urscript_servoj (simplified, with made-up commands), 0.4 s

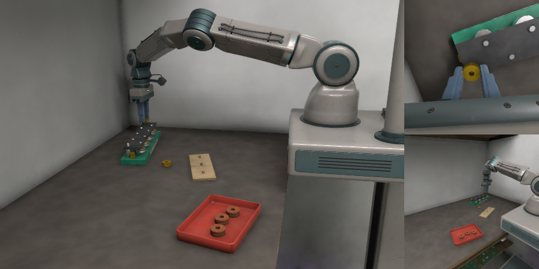R joints -2 72 -47 56 48 69 145, 710 -204 877, 0 -1 -100, 6 100 -1, 25. Torso joints 561. Base. Camera 169 1090 1252, 23 -92 -31, -97 -23 -3
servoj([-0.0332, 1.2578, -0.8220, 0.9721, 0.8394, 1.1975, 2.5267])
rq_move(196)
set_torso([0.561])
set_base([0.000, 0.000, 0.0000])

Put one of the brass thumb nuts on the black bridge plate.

servoj([-0.0380, 1.2612, -0.8279, 0.9726, 0.8371, 1.2000, 2.5535])
rq_move(166)
